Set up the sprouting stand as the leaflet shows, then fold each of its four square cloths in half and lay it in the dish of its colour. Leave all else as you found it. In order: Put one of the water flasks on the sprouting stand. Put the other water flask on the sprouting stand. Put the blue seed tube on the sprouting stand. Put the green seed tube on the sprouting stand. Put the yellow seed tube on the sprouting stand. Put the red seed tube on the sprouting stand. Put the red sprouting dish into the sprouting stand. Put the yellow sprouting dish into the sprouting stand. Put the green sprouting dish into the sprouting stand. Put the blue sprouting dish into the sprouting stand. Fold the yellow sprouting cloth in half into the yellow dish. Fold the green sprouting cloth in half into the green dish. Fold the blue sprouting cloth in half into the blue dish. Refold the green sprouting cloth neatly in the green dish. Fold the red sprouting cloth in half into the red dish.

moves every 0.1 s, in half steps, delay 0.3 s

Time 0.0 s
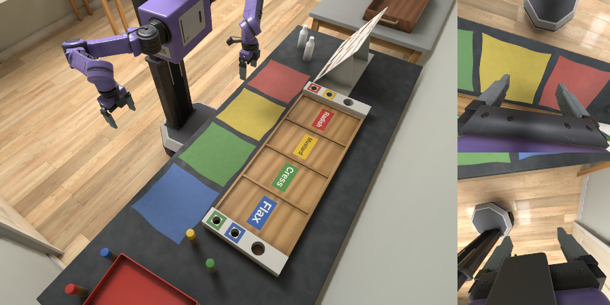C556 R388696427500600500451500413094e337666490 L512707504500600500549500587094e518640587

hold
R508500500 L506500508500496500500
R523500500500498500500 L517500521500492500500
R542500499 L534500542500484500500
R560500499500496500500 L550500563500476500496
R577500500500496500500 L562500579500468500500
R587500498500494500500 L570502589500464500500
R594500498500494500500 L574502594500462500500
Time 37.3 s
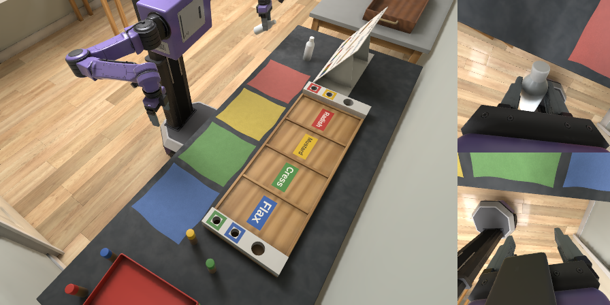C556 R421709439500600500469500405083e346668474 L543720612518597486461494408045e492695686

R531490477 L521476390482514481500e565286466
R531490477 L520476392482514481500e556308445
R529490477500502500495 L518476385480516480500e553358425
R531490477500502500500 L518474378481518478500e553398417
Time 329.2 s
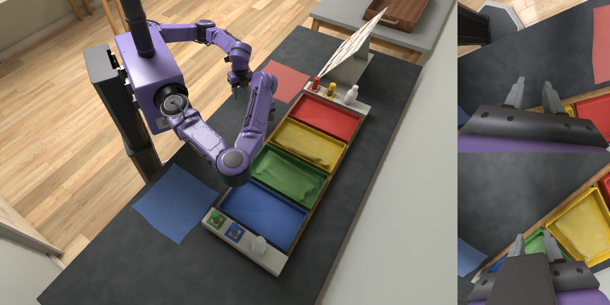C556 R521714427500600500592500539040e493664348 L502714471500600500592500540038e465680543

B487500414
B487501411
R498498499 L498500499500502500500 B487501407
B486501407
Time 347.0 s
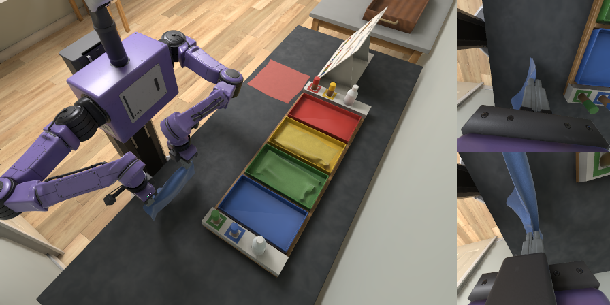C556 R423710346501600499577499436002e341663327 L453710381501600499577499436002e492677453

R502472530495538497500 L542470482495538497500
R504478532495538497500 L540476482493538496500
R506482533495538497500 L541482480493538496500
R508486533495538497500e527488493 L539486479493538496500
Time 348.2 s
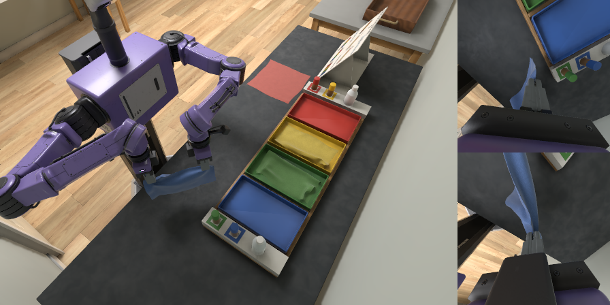C556 R426700360502599488524488404002e352655325 L471700372503599488525488404002e495665456

R521498537494538498500 L523500475494538500500
R523498537494538500500e564466507 L521498475492538500500
R525500538494538500500 L519500474492538500500
R525500538494538500500 L517498474492538500500
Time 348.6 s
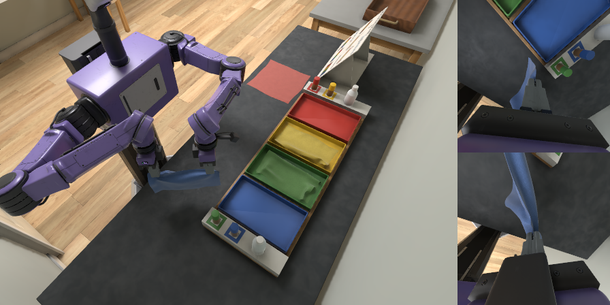C556 R429700366500599484503484401002e361649324 L475700368500599485503485401002e495665455

R528500536494538500500 L517498476494538500500
R528500536496538501500 L515498475493538502500
R530498535496538501500 L514500477493538502500
R532498535496538501500 L512500476493538502500
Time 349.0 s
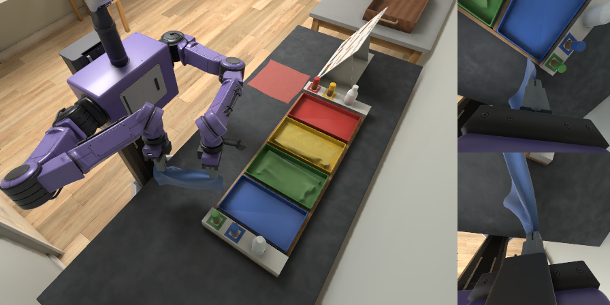C556 R433700372496598481482480404002e372643326 L479700363496598481482481403002e494665455

R534498534495538503500e564468531 L510500478493538502500
R533500532495536503500 L508498479493536502500
R530500527496530501500 L507498483493530502500
R523500521496524501500 L503500488496524501500
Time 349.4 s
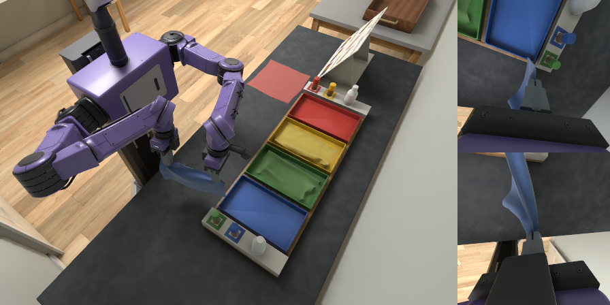C556 R438699378491597479462477410002e382636331 L481700360491597480462478410002e493665453

R517498515498516499500 L502500492498516501500
R508498508498510499500 L499500496498510499500
R503500503500504500500
hold
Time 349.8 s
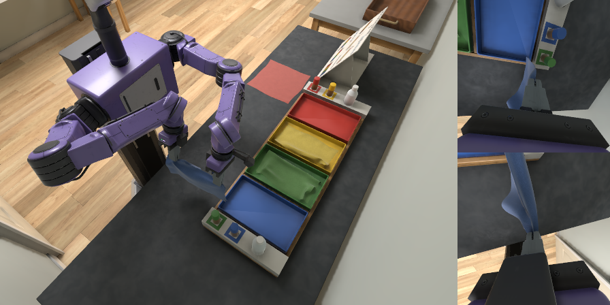C556 R443699382486597479448474419002e391632335 L482700357486597479448474418002e491664451

R500500500
L502500501
hold
B502500499
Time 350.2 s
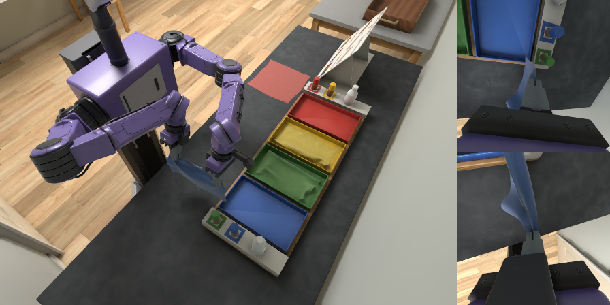C556 R444699383485597479445474420002e393631337 L482700356486597478446474420002e491664450

B510500499
R502500501 B524500500
L505502497 B539500500
B551500501
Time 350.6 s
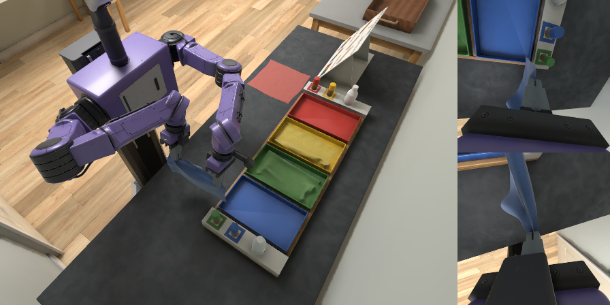C556 R444699382485597479445474420002e393631337 L482699356486597478446474420002e491664450

B560500501
B565500501
B566500500
B563500500
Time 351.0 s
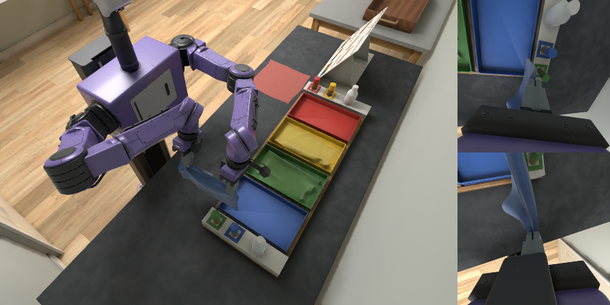C556 R458699373485597479445474420002e404630329 L496699347486597478446474420002e502664443

B557500500
B548500500
B535500500
B521500500
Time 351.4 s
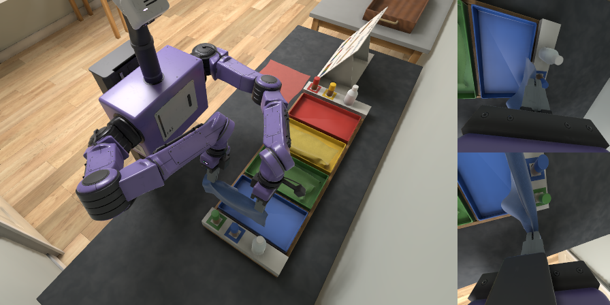C556 R480699359485597479446474420002e426631315 L518700333485597479446474420002e524664428

hold
hold
hold
hold
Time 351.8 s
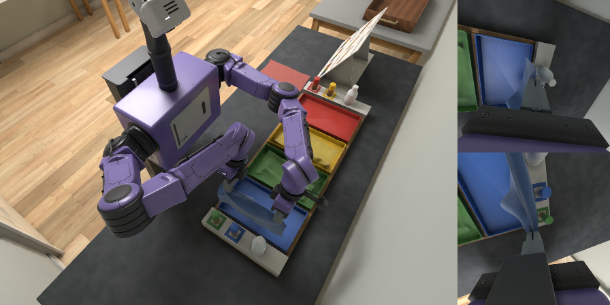C556 R491700351485597479446474420002e439631306 L529700325485597479446474420002e537664420

hold
hold
hold
hold
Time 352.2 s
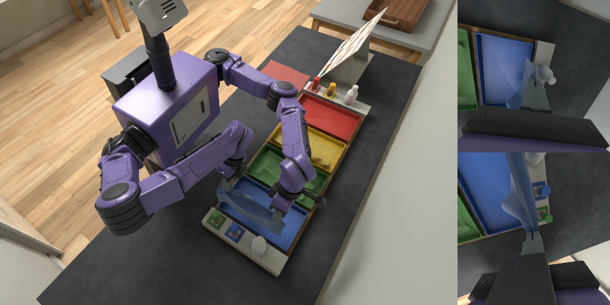C556 R490699352485597479445474420002e439630306 L528699326486597478446474420002e537664420

hold
hold
hold
hold
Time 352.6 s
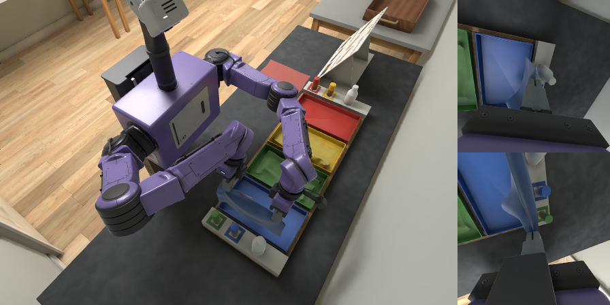C556 R490699352485597479445474420002e439631306 L528699326486597478446474420002e537664420

hold
hold
hold
hold
hold
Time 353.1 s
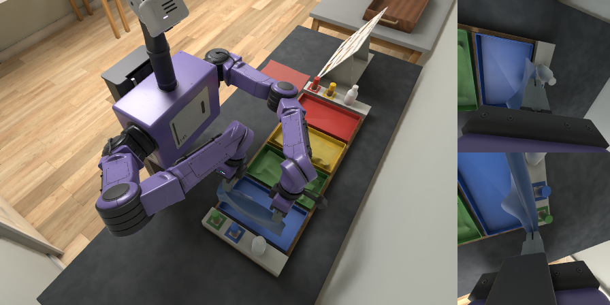C556 R490699352485597479445474420002e439631306 L528699326486597478446474420002e537664420

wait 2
R506504502502500499500 L504504501502500499500
R512508501505500495500 L509508504507500496500
R516510500510500494500 L513512506510500494500
R518512501510500492500 L513512506510500492500
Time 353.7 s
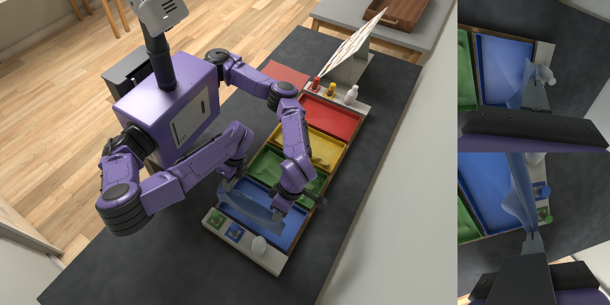C556 R490699352485597479445474420002e439631306 L528699326486597478446474420002e537664420

R518512501510500492500 L513512506510500492500
R518512503510500492500 L513512506510500492500
R516510502508500494500 L513510506510500494500
R512508501507500496500 L509508504507500496500
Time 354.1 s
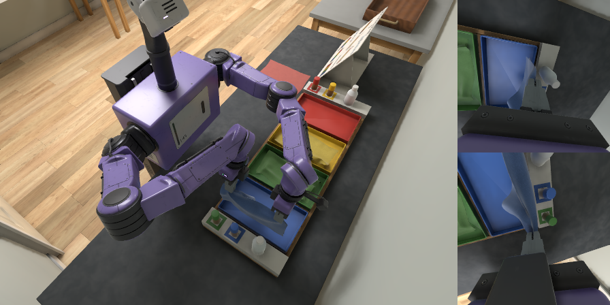C556 R492701352488598484445480419002e439633305 L530701326488598483445480419002e536663419

R508506500
L502502501
R501502502501500498500
R499500502
